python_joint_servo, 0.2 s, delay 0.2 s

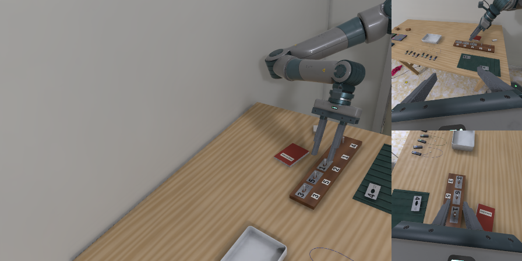R joints 54 60 -54 129 49 -93 -111, 588 -343 885, 50 -9 -86, -18 -98 0, 40. L joints 61 34 -36 103 -89 84 -18, 641 83 1036, 15 -74 -66, -97 -23 4, 128. Torso joints 643. Camera 1345 -186 1550, -62 -54 -57, -55 82 -18
right.servo_j([0.949, 1.043, -0.946, 2.258, 0.863, -1.631, -1.939])
right.gripper.move(0.040)
left.servo_j([1.071, 0.590, -0.628, 1.798, -1.557, 1.468, -0.320])
left.gripper.move(0.128)
torso.move(0.643)

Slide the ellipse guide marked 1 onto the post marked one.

right.servo_j([0.920, 1.053, -0.958, 2.294, 0.866, -1.640, -1.909])
